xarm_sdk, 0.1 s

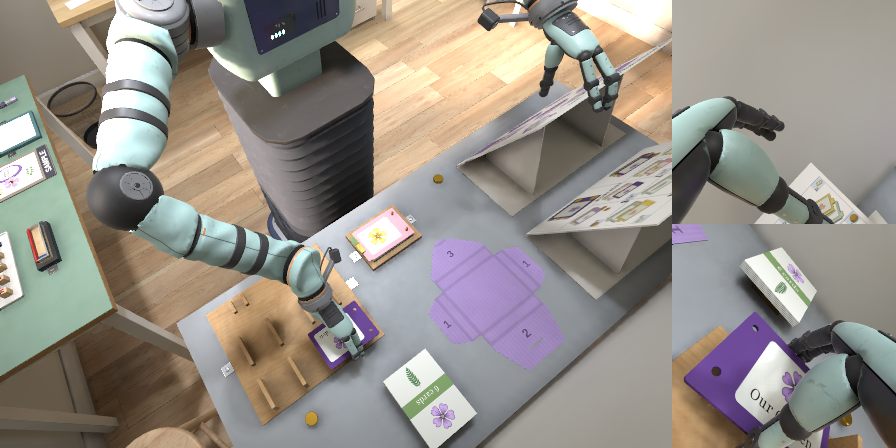R 528 -237 39, 6 0 -100, 100 2 6, 81, tips 13 -13 102, 18 90 104, 4 83 105. L 525 209 390, 43 -6 -90, -89 14 -43, 81, tips 13 10 103, 18 -89 104, 3 -89 105. Base. Camera 714 -304 819, -45 22 -86, 57 82 -9
right.set_servo_cartesian([527.6, -237.5, 38.8, 176.4, 0.3, 90.9])
right.set_gripper_position(850)
right.move_thumb(12.9, -12.7, 102.5)
right.move_index(17.8, 89.6, 103.9)
right.move_middle(3.5, 83.0, 104.9)
left.set_servo_cartesian([524.8, 209.5, 390.3, -154.4, 0.1, -98.6])
left.set_gripper_position(850)
left.move_thumb(12.7, 10.3, 103.3)
left.move_index(17.8, -89.0, 104.3)
left.move_middle(3.4, -89.5, 105.3)
base.move(0.0, 0.0, 0.0)

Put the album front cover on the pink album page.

right.set_servo_cartesian([527.7, -237.6, 44.3, 176.3, 0.3, 90.9])
right.set_gripper_position(754)
right.move_thumb(12.8, -8.9, 103.4)
right.move_index(17.8, 88.6, 104.3)
right.move_middle(3.6, 80.4, 105.0)
left.set_servo_cartesian([524.7, 209.5, 390.4, -154.4, 0.1, -98.6])
base.move(0.2, 0.2, 0.0)
